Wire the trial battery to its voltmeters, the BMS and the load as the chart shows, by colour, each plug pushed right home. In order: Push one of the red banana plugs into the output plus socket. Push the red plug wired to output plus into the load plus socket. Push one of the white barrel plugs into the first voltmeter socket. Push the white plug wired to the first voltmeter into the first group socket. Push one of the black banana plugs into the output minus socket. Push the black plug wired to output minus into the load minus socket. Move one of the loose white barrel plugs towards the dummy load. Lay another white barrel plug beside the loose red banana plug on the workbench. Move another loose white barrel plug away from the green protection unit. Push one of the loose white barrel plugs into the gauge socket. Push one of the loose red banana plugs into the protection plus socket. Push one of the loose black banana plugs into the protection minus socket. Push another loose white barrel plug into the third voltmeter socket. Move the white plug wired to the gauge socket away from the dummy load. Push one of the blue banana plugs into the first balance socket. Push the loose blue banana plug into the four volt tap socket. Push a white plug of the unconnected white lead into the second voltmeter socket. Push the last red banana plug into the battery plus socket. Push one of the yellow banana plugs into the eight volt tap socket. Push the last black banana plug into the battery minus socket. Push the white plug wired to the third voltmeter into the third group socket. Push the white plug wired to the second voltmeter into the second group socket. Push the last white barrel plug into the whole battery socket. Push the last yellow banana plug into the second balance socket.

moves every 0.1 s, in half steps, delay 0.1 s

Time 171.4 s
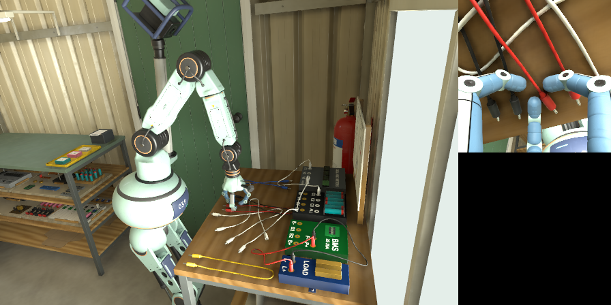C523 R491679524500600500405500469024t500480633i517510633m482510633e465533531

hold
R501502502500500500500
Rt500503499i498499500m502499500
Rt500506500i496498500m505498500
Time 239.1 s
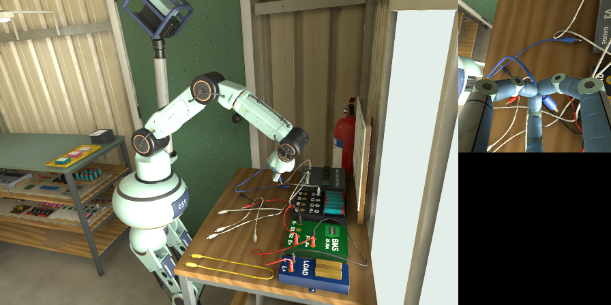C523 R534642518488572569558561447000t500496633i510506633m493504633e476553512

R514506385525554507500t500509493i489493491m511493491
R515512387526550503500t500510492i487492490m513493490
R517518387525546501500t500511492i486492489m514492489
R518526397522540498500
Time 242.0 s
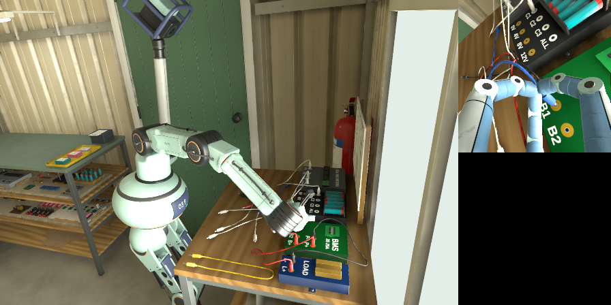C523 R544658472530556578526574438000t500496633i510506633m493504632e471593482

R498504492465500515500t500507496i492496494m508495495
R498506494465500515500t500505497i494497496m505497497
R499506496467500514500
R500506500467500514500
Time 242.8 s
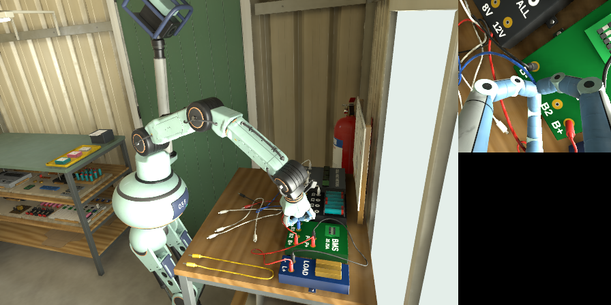C523 R543661469514592537515535407000t500496633i510505633m493504633e474566497

R501504504467500514500
R501504502470500511500
R501506502474500510500
R500510500
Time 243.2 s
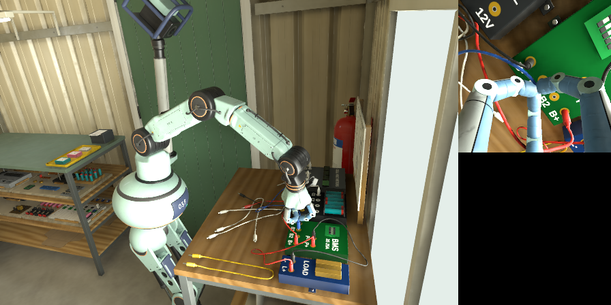C523 R543661469507598518513517402000t500496633i510505633m493504632e475561502

R500514500495500504500
R499516498
R499520498
R499522498t500506497m508497496
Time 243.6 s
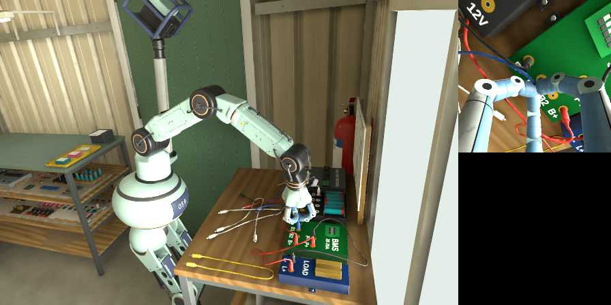C523 R544662469505599513513512402000t500496633i510504631m492503632e476561504

R499520498t500506496i493498496m509497495
R499522498t500507496i492498496m509496495
R500522500i491497496m510496495
R500518500t500507495i491497495m510495494
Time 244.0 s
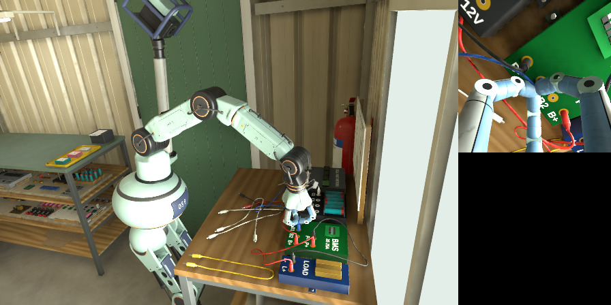C523 R544664468505599512513512402000t500496632i510503631m492503632e477562504

Rt500508495i490497495m511495494
Rm512495493
Rt500509495i489496494m512494493
R500516500
R500512500t500503496i493499496m507497495
R500506500t500492500i501503500m498503499
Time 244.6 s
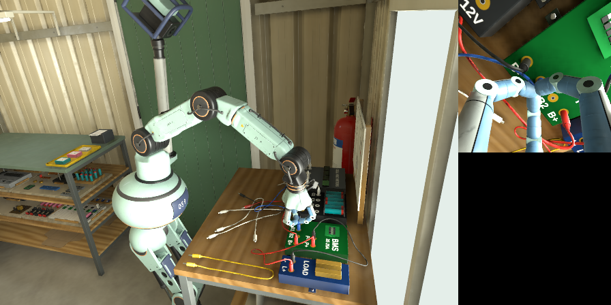C523 R544664468505599512513512401000t500496632i509503631m492503631e477562504

R500502500t500485502i507507502m491506501
R500496500t500484503i508508503m491507502
R500494500t500489501i508508504m493505502
R500490500t500497499i507507503
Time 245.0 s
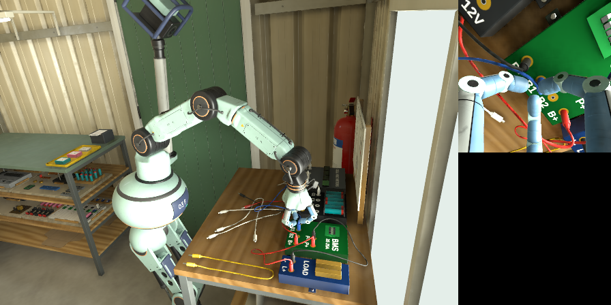C523 R544663468505599513513512402022t500480634i516509632m484509632e477561504

R501478504499500498500i502502501
R500464513499496496500i499499500
R501448537497484497500
R500440565497470497500
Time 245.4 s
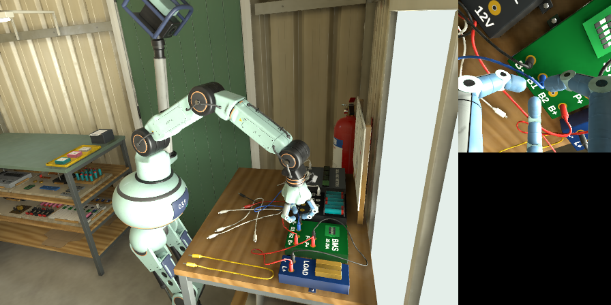C523 R544655472506599512518511402024t500480632i518511633m483510633e474555508

R502450579497452497500
R500466579495438497500
R502478577495434497500
R502484577497434497500
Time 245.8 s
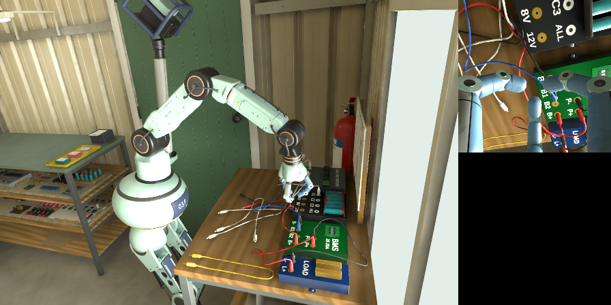C523 R544647487505599510552506415024t500480632i517510633m483510633e472547516

R502488577497432497500
R501492573497434497500
R501496573497434497500
R503496572497434497500
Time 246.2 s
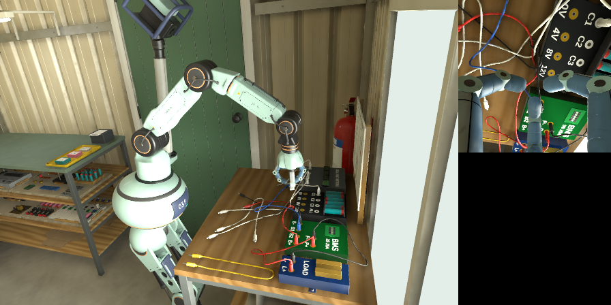C523 R544645506502600508591501458024t500480632i517510633m483510633e471540527

R501498568497434497500
R501500568497434497500
R501504566498434499500
R501504566498432499500
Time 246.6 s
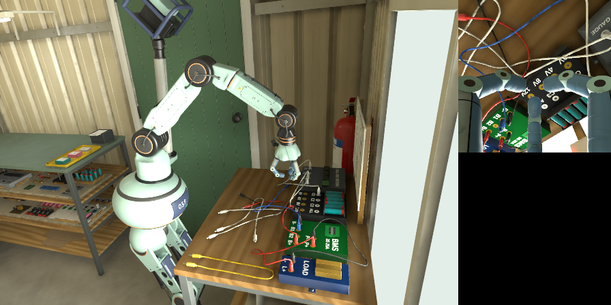C523 R545645521501600506600499508024t500480632i517510633m483510633e471538534

R500504565497434497500
R502506562497434497500
R501508560498434499500
R500510558498434499500
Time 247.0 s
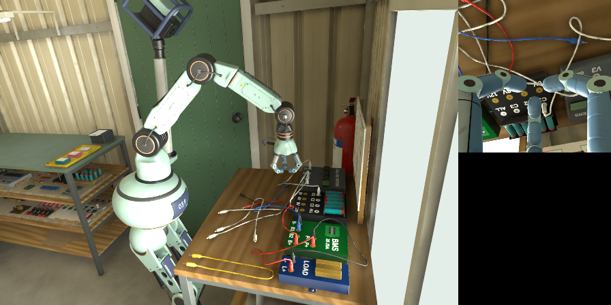C523 R545646535500600503583498555024t500480632i517510633m483510633e471537541

R500512556498432499500
R501514552498434499500
R502516541499440498500
R501516531499450498500
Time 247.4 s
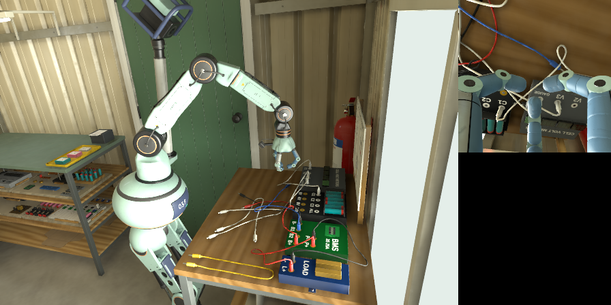C523 R545649546500600501546499589024t500480632i517510633m483510633e473538546

R499512517498464501500
R500508508498478501500
R501506502500490500500
hold
